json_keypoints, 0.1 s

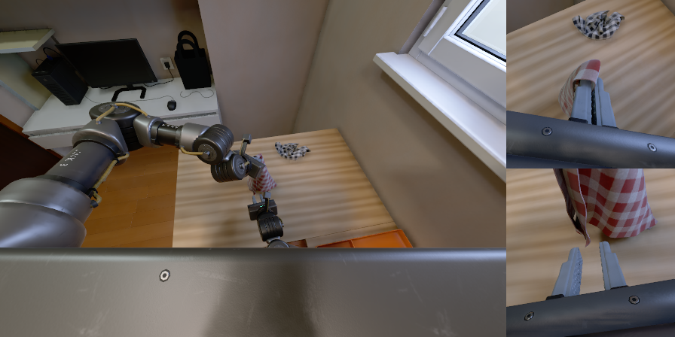R 409 -20 124, 77 18 -61, 23 -97 0, 23. L 486 -16 310, 60 -39 -69, -57 -82 -2, 2. Base. Head 0 58. Camera 119 0 844, 53 0 -85, 0 -100 0
{"right": {"points": [316.7, -41.8, 197.7, 404.1, 0.5, 124.1, 413.9, -41.1, 124.2]}, "left": {"points": [414.2, 31.4, 393.6, 480.2, -25.0, 310.0, 492.7, -6.7, 310.5]}, "base": [0.0, 0.0, 0.000], "head": [0.000, 1.014]}

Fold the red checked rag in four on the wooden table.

{"right": {"points": [318.8, -41.9, 199.6, 406.2, 0.4, 126.0, 416.0, -41.2, 126.1]}, "left": {"points": [414.0, 31.8, 393.9, 479.4, -25.4, 310.3, 493.0, -5.6, 310.8]}}
